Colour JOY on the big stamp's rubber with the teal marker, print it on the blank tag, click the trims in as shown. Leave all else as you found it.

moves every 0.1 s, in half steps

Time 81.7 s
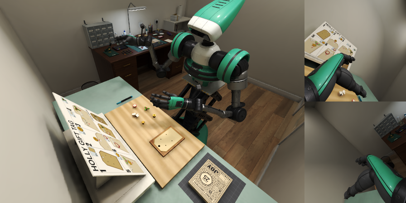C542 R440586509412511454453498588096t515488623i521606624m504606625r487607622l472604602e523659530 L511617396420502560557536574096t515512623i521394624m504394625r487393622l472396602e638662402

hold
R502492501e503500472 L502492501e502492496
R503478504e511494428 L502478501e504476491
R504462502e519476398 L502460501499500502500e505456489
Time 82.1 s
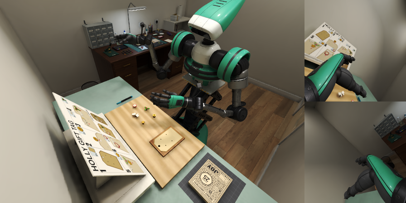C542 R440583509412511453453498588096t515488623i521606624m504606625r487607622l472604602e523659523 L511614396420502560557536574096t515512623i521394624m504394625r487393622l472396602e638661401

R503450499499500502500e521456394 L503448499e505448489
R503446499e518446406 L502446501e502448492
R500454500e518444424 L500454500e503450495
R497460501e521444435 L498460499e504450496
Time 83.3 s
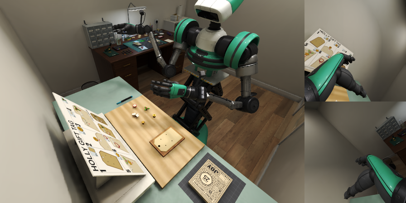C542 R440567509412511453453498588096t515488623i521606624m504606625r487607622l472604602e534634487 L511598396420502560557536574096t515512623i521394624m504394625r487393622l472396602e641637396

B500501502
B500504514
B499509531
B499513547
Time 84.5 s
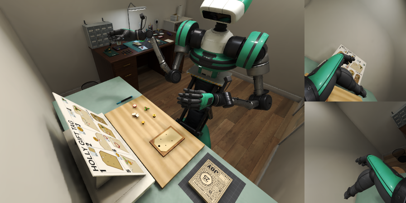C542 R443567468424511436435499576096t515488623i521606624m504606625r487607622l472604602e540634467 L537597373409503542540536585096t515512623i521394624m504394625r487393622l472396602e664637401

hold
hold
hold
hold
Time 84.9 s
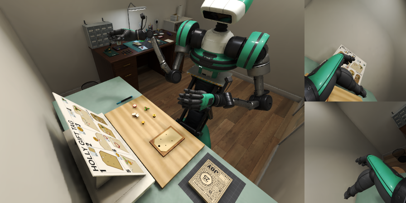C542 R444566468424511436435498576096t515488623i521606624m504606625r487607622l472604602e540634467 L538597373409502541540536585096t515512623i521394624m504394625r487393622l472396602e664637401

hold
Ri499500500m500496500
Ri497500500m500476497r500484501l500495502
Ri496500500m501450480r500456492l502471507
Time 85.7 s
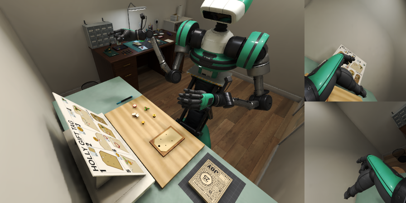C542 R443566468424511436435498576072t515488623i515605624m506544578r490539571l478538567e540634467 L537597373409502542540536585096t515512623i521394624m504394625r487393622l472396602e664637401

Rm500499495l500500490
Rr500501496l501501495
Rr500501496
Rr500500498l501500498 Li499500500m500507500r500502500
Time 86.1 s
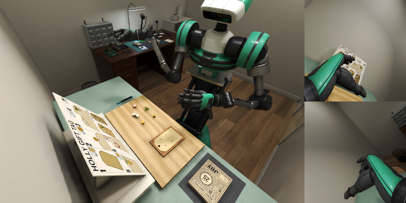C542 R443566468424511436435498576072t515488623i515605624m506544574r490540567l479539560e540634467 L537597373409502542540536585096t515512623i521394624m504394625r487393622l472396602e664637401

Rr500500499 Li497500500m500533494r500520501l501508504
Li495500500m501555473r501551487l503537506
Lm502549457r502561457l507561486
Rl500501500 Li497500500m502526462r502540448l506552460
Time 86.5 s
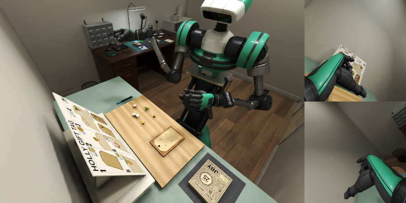C542 R443566468424511436435498576072t515488623i515605624m506544574r490540566l479538560e540634467 L537597373409502542540536585073t515512623i516396624m505453590r489456592l477450599e664637401

Lr502514464l504525456
Lm500503492r501501488l501504475
Lm500500494r500500498
Lm500500496r500500498l501500498
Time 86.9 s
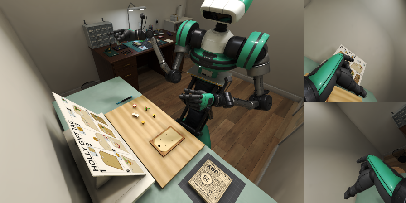C542 R443566468424511436435498576072t515488623i515605624m506544574r490540566l479539559e540634467 L537597373409502542540536585072t515512623i515395624m506457575r490460570l479462564e664637401

Ri500498501 Li500504501r500499496l500499496
R500508497503500497500t500506502i500488502e497506510 L498502499498498499500t500494501i500510501
R501520493506500492500t500511501i500483499e494514526 L498506496494496498500t500489501i500515500
R503540487513500484500t500511501i500487497e490524548 L497512495489494494500t500488501i500513494
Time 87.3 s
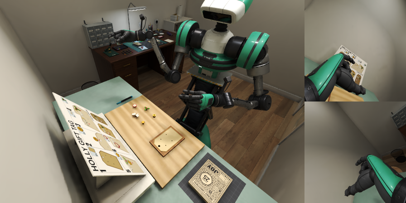C542 R444569467425516436435499576056t515496625i515590624m506544574r490540566l479539559e540635469 L537598372408505540538538584056t515504624i515409625m506457574r490459566l479461560e663638402

R503562480519500477500t500510499i500490489e482530570 L496518492482492491500t500489499i500513487
R503582471525500469500t500509495i501489484e473532588 L494526488477490487500t500489493i501512484
R502596466529500464500t500511489i501490487e462524598 L493532487473486486500t500487484i501510489
R502604466533500462500t500512484i501490494e456510600 L490534484471484485500t500490484i501509495
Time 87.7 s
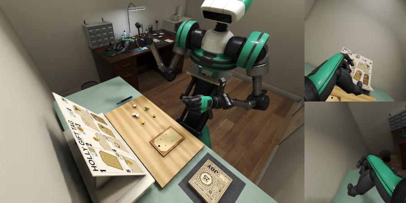C542 R444586462430540441435499576038t516508620i516577609m506544574r490540566l479539559e535641487 L536604370407517531536547581034t516489617i516424608m506457574r490459566l479461560e662639403

R502606466533500462500t500510487i500497499e459500577 L491536482470484483500t500491489i500503499
R502606466531500461500t501511493i501496500e474494533 L491536482468484482500t500495498
R503608461533500459500t500503500i501495498r500500499e487494497 L491538482468484482500t500491499i501509497m500500498r500500499l500500499
R501604460533500459500t501513496i503483493m500500497r500500497l500500498e491492480 L491536482470484483500t500498499i500502500m500500499r500501500l500500499
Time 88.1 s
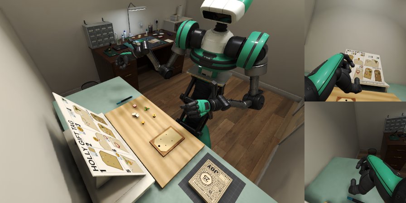C542 R446614454448574457436499577021t516521608i517569607m506544574r490540566l479539559e529641496 L533613365408536512533562571019t516478607i517432606m506457573r490460565l479461559e659642407

R500606462531500461500t501502499i500499500m500499500r499500500l500499500e492490475 L490538484470484483500t501497499i500500501m500500501l501500500
R500606462531500461500t500500498i499502501m500500501r500500501l500500501e491490473 L488538486468482482500t501495498i501505499m500499500r500500499l500500499
R500606464530500463500t500497501i498508503m500500502l500500501e489488468 L488538486467482484500t502484494i503516492m500500497r500500497l500500498
R501602467526500467500e493490474 L490540484468484482500t500498499i500502499m500500499r500499500l500500501
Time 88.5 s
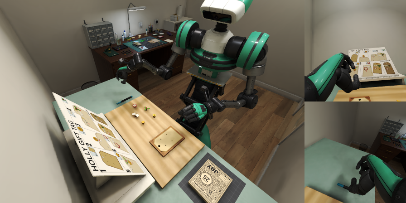C542 R447638447472593477436500577018t517523606i517569607m506544574r490540566l479539560e527639490 L531622360413548490533574559005t517468603i519441603m506456572r490460564l479461558e654645414

R500596474521500473500 L490540484470484483500t500506502i498491503m500500502r500500502
R499588482514500483500 L490538484470484483500i498489505m500500502
R500580487509500489500 L488538486470484483500m500500501
R499574494505500494500 L490534487473486486500
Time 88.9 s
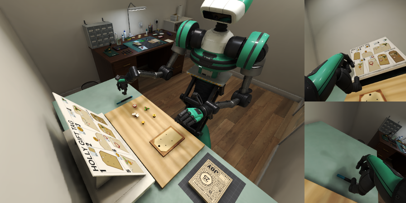C542 R447655444483597486436500577018t517524607i517570607m506544574r490540566l479539560e528638487 L529630357420553472537580547018t517477606i517430608m506456574r490460566l479461560e649647420

R500568497 L492528491478488490500
R501558498 L495520493483492492500
R501544498500500500500e502506514 L497514495488494493500
R500526500e493502515 L498506496
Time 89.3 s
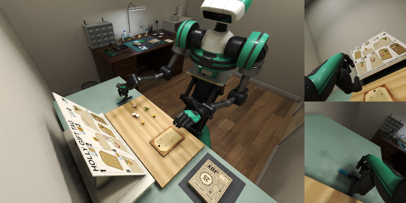C542 R447668443484598487437500577018t517524607i517570607m506544574r490540566l479539560e530640489 L528635354426553459539584538019t517477606i517430608m506456574r490460566l479461560e645648425

hold
L500500500
hold
hold
Rt500501500
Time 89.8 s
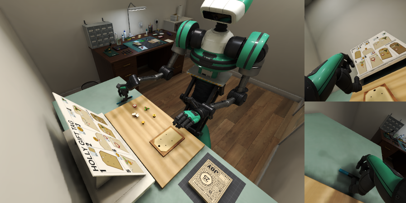C542 R447669443484598487437500577018t517524607i517570607m506544574r490540566l479539560e529640490 L528635354426553459539584538019t517477606i517430608m506456574r490460566l479461560e644648425

R500502500t501505500i501495500
R500506500e494498511
R500510500500498500500t500501500i500500501e490498515
R499510502t500507497i501493497m500500498r500500499l500500499e490498515
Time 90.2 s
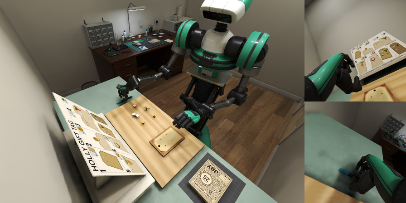C542 R447670443484598487436500577013t517528607i518567608m506544574r490540566l479539560e528639491 L528635354426553459539584538019t517477606i517430608m506456574r490460566l479461560e644648425

R499510502t500499500i500498500m501500500r499500500l501500500e494500511
R500508500t500504498i501494498m500500499r500500499
R500508500t501513495i502487494m500500498r500500498l500500498
R500510500500498500500t500499501i499502501m500500501r500500501l500500501
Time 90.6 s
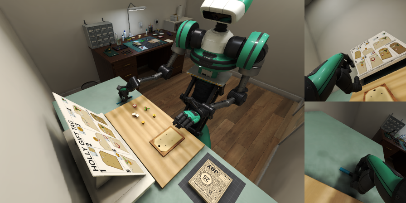C542 R447672444484598487436500577000t518537603i519556603m506543572r490540565l479539558e528639493 L528635354426553459539584538019t517477606i517430608m506456574r490460566l479461560e644648425

R500510500i499507503m500500502r500500501l500500501
R500510500
R500510500
R500510500
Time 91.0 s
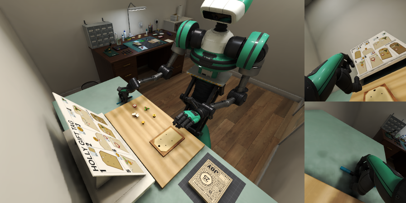C542 R447675444484598487435500576010t517529606i518565608m506543574r490540566l479539560e528640493 L528635354426553459539584538019t517477606i517430608m506456574r490460566l479461560e644648425

R502510501
R502510501
R500510500
R500510500
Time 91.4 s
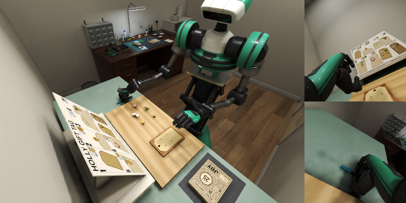C542 R447676444484598486435500576011t517529606i518565608m506543574r490540566l479539560e529640493 L528635354426553459539584538019t517477606i517430608m506456574r490460566l479461560e644648425

R500500500
hold
hold
hold
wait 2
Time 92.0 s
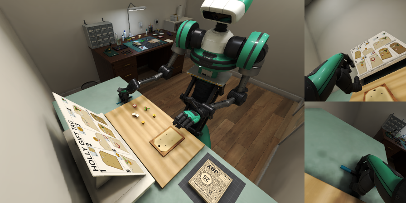C542 R447676444484598486435500576011t517529606i518565608m506543574r490540566l479539560e529640493 L528635354426553459539584538019t517477606i517430608m506456574r490460566l479461560e644648425

Rt500503500i500497500
Rt500505500i500495500
hold
Ri501495500
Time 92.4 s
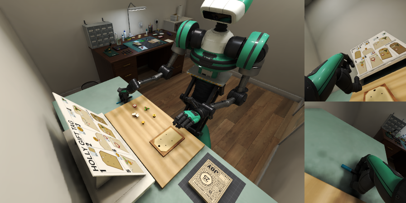C542 R447676444484598486435500576004t518533606i518561608m506543574r490540566l479539560e529640493 L528635354426553459539584538019t517477606i517430608m506456574r490460566l479461560e644648425

Ri501495500
Rt500501500i500497500
R500502500t500499499i500499499m500500499
Rt500503498i500497498m500500497r500500498l500500498
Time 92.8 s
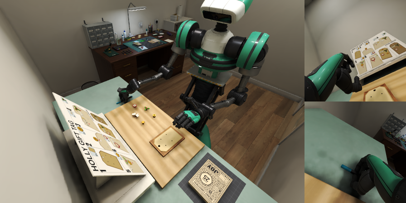C542 R447676444484598487435500576003t518533606i518559608m506543574r490540566l479539560e529640493 L528635354426553459539584538019t517477606i517430608m506456574r490460566l479461560e644648425

Rt501506496i501494496r500500497
Rt501506497m500500497r500500497l501500497
R500502500t500507497i501493497m500500497r500500497
Rt500506498m500500497r500500497l501501498
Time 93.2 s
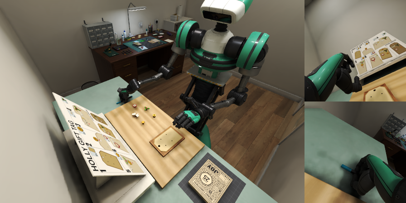C542 R447676444484598487435500576001t518535605i519558607m507544570r490540562l479539556e529640493 L528635354426553459539584538019t517477606i517430608m506456574r490460566l479461560e644648425

Rm500500497r500500497l500500498
Rm500500497r500500497l500500498
hold
Rm500500497r500501497l500501498
hold
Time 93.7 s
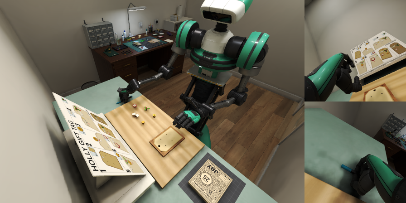C542 R447676444484598486435500576001t518535605i518558607m507544566r490540559l479540554e529640493 L528635354426553459539584538019t517477606i517430608m506456574r490460566l479461560e644648425

hold
R500488500t501508497i502491496m500501498r499501499l500501499
R501472498t502514493i503486492m500501499r499502500
R509448489500494503500t502517490i503484490r500502499l500501499
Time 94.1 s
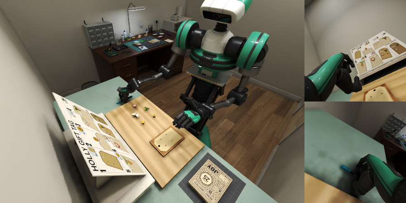C542 R447674444484598487435500576001t518535606i519557607m507544563r490542557l478541552e528640493 L528635354426553459539584538019t517477606i517430608m506456574r490460566l479461560e644648425

R519428479501486506500t502518490i503483489
R533416468501476506500t502515492i503486492m500501499r500501499l500500499
R543414455501468508500t501515492
R553426443501458511500t501517490i503484489e501502511
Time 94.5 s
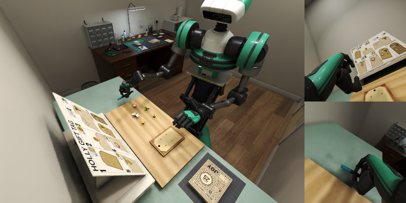C542 R453657437482597484424496565001t518535606i518557608m507545563r490543556l478542551e529640493 L528635354426553459539584538019t517477606i517430608m506456574r490460566l479461560e644648425

R563444435502450514500t502518489i504482488e503504518
R565464432502444514500
R565474432502442514500
R565478432500442516500
